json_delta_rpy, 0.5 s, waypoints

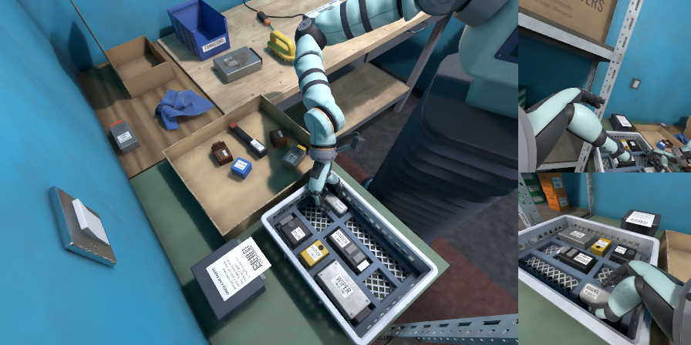R 429 -258 938, 0 62 -78, 93 -29 -22, 22, tips 13 16 103, 13 63 105, 6 37 53. L 489 73 1205, -17 -92 -37, -95 25 -18, 81, tips 13 10 103, 18 -89 104, 3 -89 105. Base. Camera 740 -234 1525, -42 -33 -84, -52 85 -7

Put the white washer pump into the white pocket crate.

{"right": {"position": {"x": 0.9, "y": -1.1, "z": 22.8}, "rotation": {"roll": 0.0, "pitch": 0.1, "yaw": 0.0}, "grip": 0.37, "thumb": {"thumb_x": 0.1, "thumb_y": -4.6, "thumb_z": 0.7}, "index": {"index_x": -1.7, "index_y": 3.3, "index_z": 0.9}, "middle": {"middle_x": 0.0, "middle_y": 0.1, "middle_z": 0.0}}, "left": {"position": {"x": -0.1, "y": -0.2, "z": 0.1}, "rotation": {"roll": 0.0, "pitch": 0.1, "yaw": 0.0}}, "base": {"forward": -0.1, "left": 0.0, "turn_left": 0.0}}
